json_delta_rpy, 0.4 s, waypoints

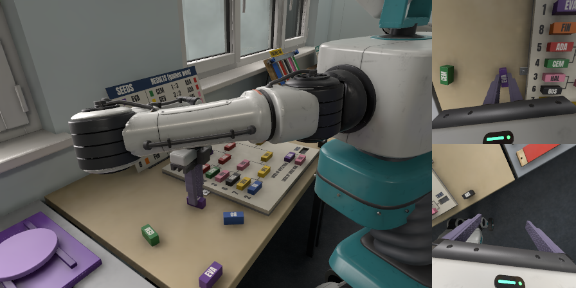R 340 -419 175, 0 0 -100, -20 -98 0, 128. L 341 332 22, 0 0 -100, 54 -84 0, 20. Base. Camera -248 570 488, 80 -42 -43, -48 -88 -4

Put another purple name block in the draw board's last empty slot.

{"right": {"position": {"x": -0.2, "y": 0.4, "z": 0.6}, "rotation": {"roll": 0.0, "pitch": -0.1, "yaw": 0.6}}, "left": {"position": {"x": 3.7, "y": -29.6, "z": 58.1}, "rotation": {"roll": -0.1, "pitch": -0.2, "yaw": -6.3}, "grip": 0.00}, "base": {"forward": -0.2, "left": 0.0, "turn_left": 0.0}}
